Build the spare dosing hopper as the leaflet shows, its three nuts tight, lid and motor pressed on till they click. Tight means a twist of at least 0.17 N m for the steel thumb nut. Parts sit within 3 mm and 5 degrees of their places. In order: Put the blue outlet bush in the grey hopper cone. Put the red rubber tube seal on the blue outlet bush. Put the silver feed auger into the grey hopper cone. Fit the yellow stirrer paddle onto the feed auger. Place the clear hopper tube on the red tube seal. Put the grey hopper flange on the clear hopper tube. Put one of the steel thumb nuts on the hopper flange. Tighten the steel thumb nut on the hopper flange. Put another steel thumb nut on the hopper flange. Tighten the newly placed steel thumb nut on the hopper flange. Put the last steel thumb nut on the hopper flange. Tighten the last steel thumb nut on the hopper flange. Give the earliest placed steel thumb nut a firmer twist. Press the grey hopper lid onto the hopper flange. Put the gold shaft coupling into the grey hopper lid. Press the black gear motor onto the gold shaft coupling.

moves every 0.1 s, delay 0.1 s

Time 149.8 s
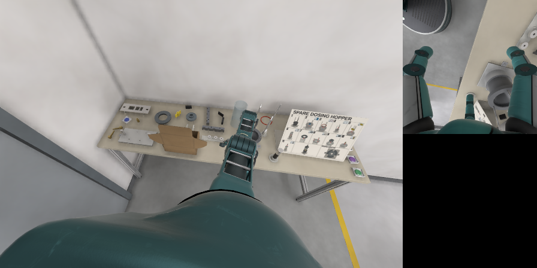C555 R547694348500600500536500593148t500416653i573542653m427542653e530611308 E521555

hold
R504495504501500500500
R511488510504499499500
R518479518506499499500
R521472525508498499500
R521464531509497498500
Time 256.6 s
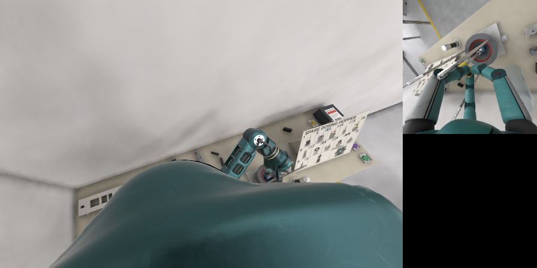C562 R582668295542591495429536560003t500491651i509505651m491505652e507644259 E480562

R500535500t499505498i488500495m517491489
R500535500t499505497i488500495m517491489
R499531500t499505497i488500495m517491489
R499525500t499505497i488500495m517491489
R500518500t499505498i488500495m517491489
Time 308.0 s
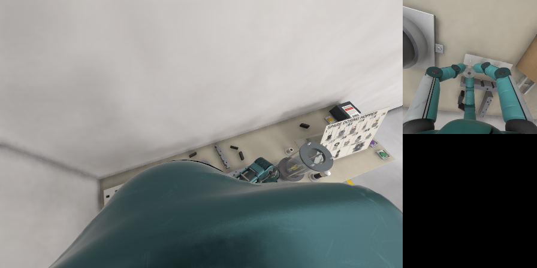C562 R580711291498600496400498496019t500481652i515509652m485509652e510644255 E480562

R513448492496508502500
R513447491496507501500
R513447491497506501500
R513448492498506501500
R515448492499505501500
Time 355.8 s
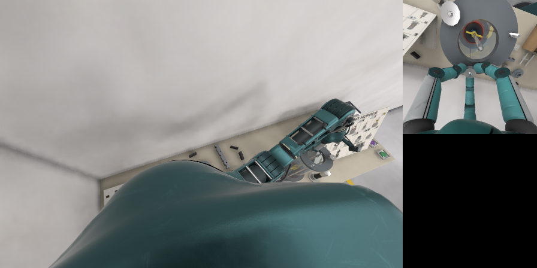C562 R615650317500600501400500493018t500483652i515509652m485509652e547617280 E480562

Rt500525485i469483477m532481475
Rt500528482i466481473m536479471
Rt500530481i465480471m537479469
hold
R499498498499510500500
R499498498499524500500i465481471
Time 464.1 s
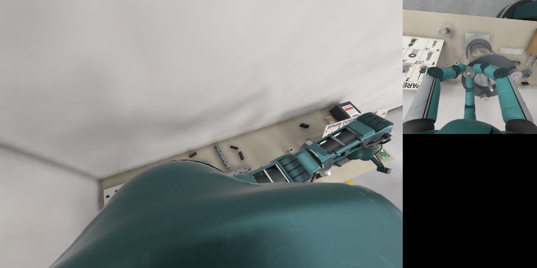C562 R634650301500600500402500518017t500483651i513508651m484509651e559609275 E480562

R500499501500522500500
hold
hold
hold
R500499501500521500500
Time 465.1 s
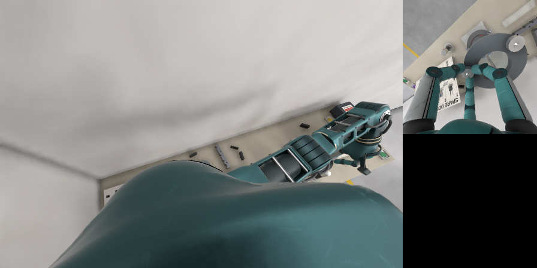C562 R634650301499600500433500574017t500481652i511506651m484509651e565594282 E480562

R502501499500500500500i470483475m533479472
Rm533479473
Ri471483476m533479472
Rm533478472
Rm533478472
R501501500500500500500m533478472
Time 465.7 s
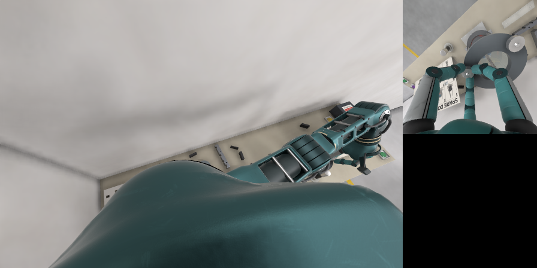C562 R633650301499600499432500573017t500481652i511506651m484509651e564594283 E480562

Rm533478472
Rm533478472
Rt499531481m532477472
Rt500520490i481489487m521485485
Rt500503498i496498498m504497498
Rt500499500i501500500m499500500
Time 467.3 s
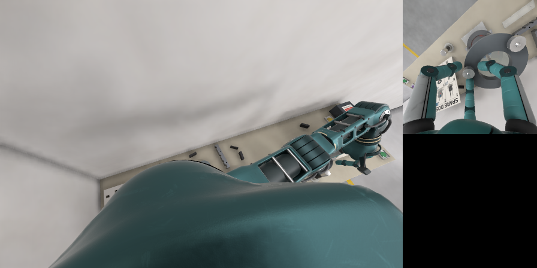C562 R633650301499600499432500573036t500474652i523513652m478513652e564594283 E480562

R502496499
R500497500
hold
hold
hold
R500488500t500495500i504502500m495503500
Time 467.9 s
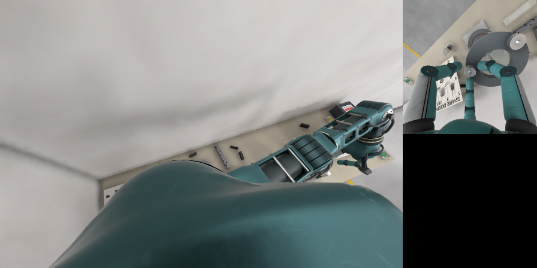C562 R634649301500600500434500575036t500474652i523513652m478513652e564593282 E480562

R498475501t500490500i508505500m491505500
R489468506499497500500
R477471512499493501500
R464481518499490501500
R455492522499490500500
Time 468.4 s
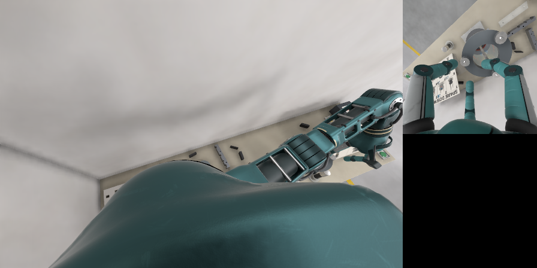C562 R629638304500600500430500572054t500464652i530518652m469518653e561596284 E480562

R451504522499490499500
R450511520499490499500
R451518516499490500500
R452523512499491501500
R454527509500491501500
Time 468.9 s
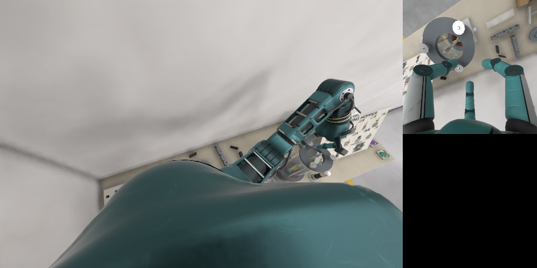C562 R605640314503600498418503558056t500464652i531518652m469518653e545615287 E480562

R455530507500490501500
R456531505500490501500
R456532503500491501500
R457533501500491501500
R457534500500491501500
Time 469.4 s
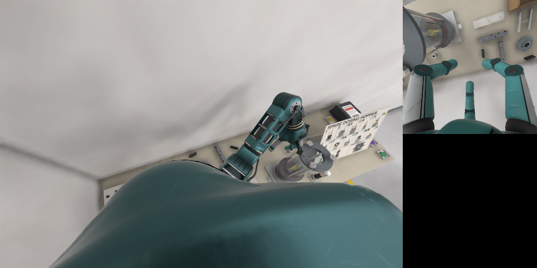C562 R581655318502600499410503543056t500464652i531518652m469518653e527631282 E480562

R458533500500491501500
R458533499500492501500
R458533498500491501500
R457534498501491501500
R457533498501491500500
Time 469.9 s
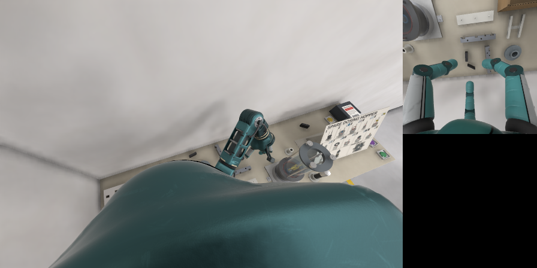C562 R558673317501600498404502528056t500464652i531518652m469518653e510641270 E480562

R457533497501491500500
R458533497501491500500
R458534497501491500500
R458534498500492500500
R458533499500492501500
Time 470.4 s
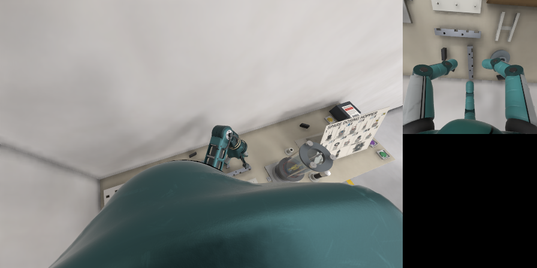C562 R536691316502600500401502511056t500464652i531518652m469518653e498646256 E480562

R458533499499492502500
R458533498499492502500
R459531498499492501500
R462529496500492501500
R470523496501494501500
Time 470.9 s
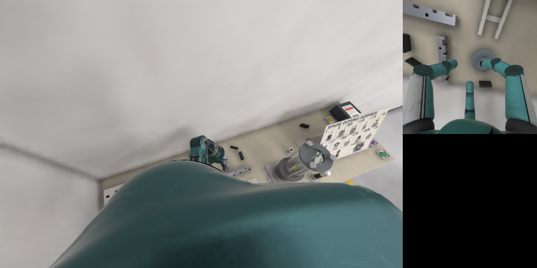C562 R513708315501600498400501496056t500464652i531518652m469518653e495646249 E480562

R479517496501496502500
R489509498
R496503499501499501500
hold
hold
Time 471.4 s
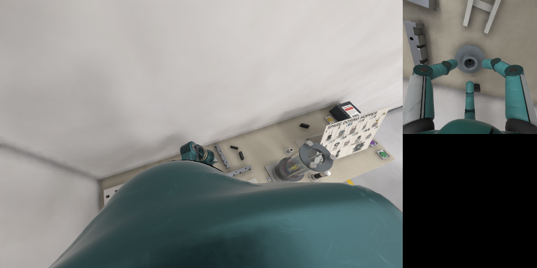C562 R503716314500600500401500489056t500464652i531518652m469518653e494646247 E480562

R501511500
R501522500
R500526500
R500523501
R500514500
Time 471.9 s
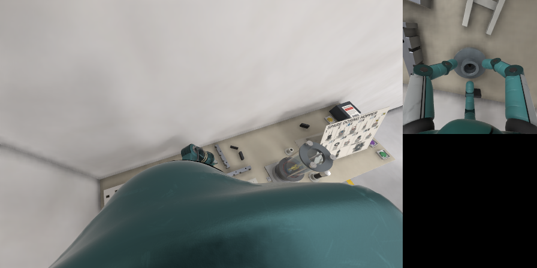C562 R503723314500600500401500489056t500464652i531518652m469518653e494646249 E480562

hold
hold
hold
hold
Rt500504500i496498500m504498500
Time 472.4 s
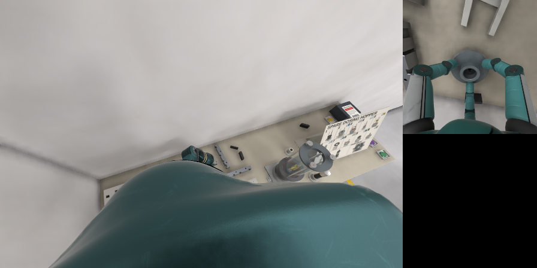C562 R503727314500600500401500489056t500464652i531518652m469518652e494646250 E480562

hold
Rt500504500i496498500m504498500
Rt500504500i496498500m504498500
Rt500504500i496498500m504498500
Rt500504500i496498500m504498500
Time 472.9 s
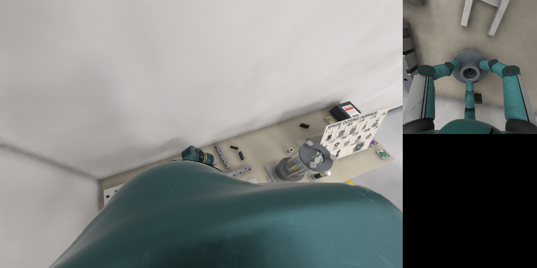C562 R503727313500600500401500489044t500470652i526515652m474515652e494646250 E480562

Rt500504500i496498500m504498500
Rt500504500i496498500m501500500
Rt500504500i496498500m499500500
Rt500502499i496498498m505497498
Rt500508497i489494495m514492495
Rt500510496i486492493m517490493
Rt500510496
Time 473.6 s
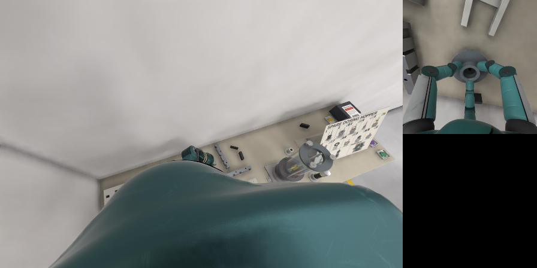C562 R503727313500600500401500489035t500474652i522513652m477513652e494646250 E480562

Ri486492493
Rt500510496
Rt500511496i485492493m515491493
hold
Rt500511495m516491492
Rt500512495i484491492
Rm517490492
Ri483491492
R500493501499500500500t500513495
R501482501i482490491m518489491
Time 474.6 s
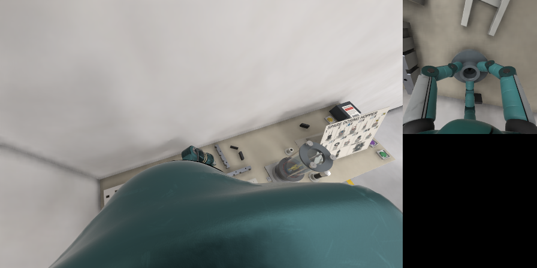C562 R503727313500600500401500489033t500475652i521512652m478513652e494646250 E480562

R509471502499503499500t500513494
R521465501498506499500t500514494i481489490m520489490
R530461501498507499500
R536461500499507498500
R539461499500508498500
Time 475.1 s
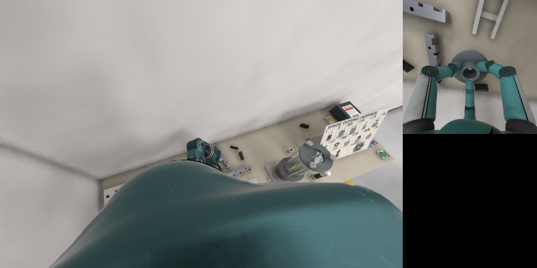C562 R513710314501600498400501497033t500475652i521512652m478513652e495646249 E480562

R541462498501508498500
R540463497501507498500
R540463497501507498500
R541462498501507498500
R541463498500507497500
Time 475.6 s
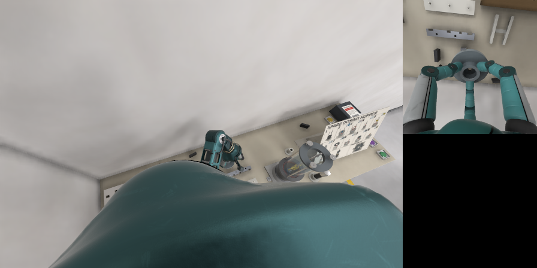C562 R535690313503600499401503511033t500475652i521512652m478513652e497646252 E480562

R541463498500507498500
R541463498500507498500
R541462499500507498500
R540462499500507498500
R540462499500507499500
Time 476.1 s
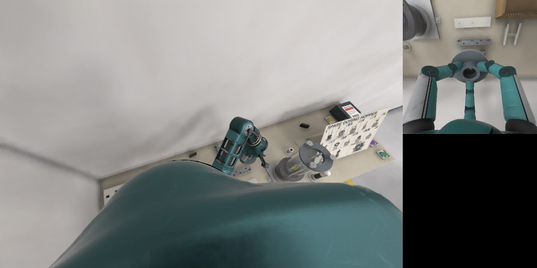C562 R556670312506600499403506524033t500475652i521512652m478513652e505644264 E480562

R541463498500508499500
R541463498500507499500
R542463497500507499500
R543464496500507499500
R543466496500507499500
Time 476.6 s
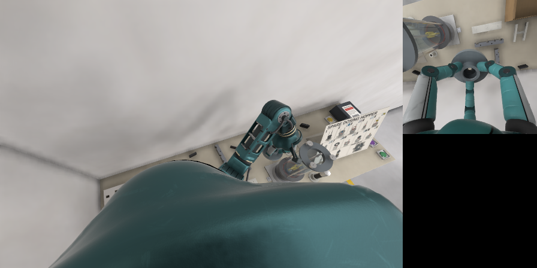C562 R578651311507600499407507537033t500475652i521512652m478513652e522635277 E480562

R545468495501508499500
R546469495501508499500
R547471494501509500500
R548473493501510502500
R548479491501511504500
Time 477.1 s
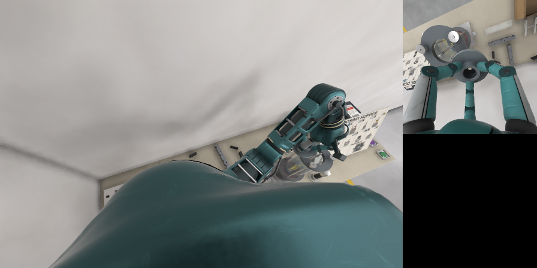C562 R603635308506600499414506550033t500475652i521512652m478513652e541620284 E480562

R548487490501512504500
R536500492501510503500
R518513496
R503517500
hold
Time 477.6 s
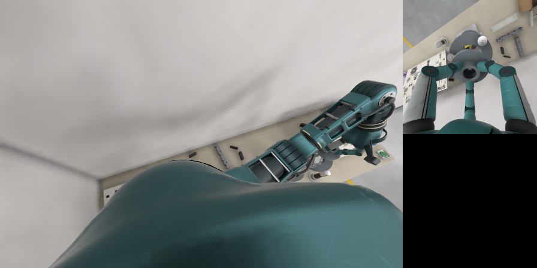C562 R620634304500600499422500563033t500475652i521512652m478513652e556604284 E480562

R498501501
hold
hold
hold
hold
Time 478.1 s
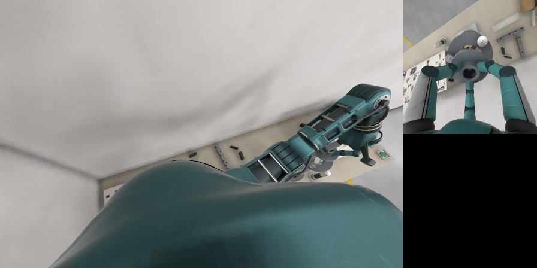C562 R620635305501600500422501563033t500475652i521512652m478513652e556606284 E480562

R498501498
R498502497501500501500
R499503497
R500504498
R500505499
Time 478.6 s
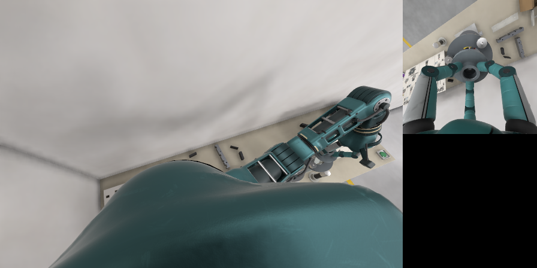C562 R620636304500600500422500563033t500475652i521512652m478513652e556607283 E480562

R500505500
R499505501
R499505500
R500504500
R500504500
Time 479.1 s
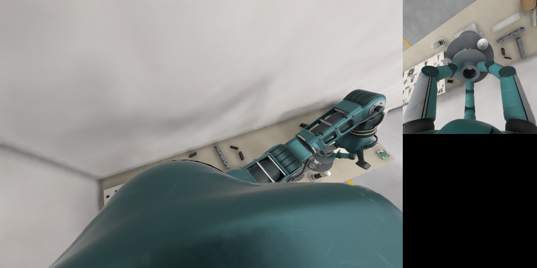C562 R620639304500600500422500563033t500475652i521512652m478513652e555608282 E480562

R500505500
R499505500
R499505500
R500505500
R500505500
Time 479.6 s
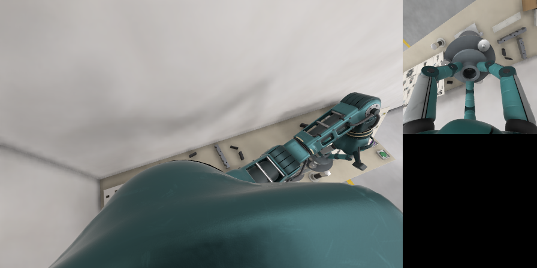C562 R620642304500600500422500563033t500475652i521512652m478513652e554609282 E480562

R500504500
R500504500
R499505500
R499505500
R499505500
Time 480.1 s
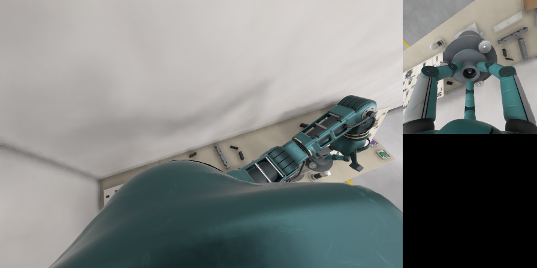C562 R620645304500600500422500563033t500475652i521512652m478513652e554610281 E480562

R500505500
R500505500
R500504499
R500504499
hold
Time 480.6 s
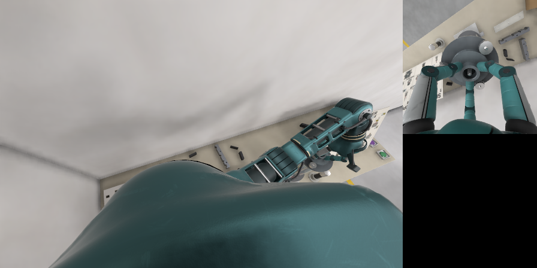C562 R620647304500600501422500563033t500475652i521512652m478513652e554611281 E480562

R500504499
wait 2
R500505500
R500507500
R500509499
R500511499
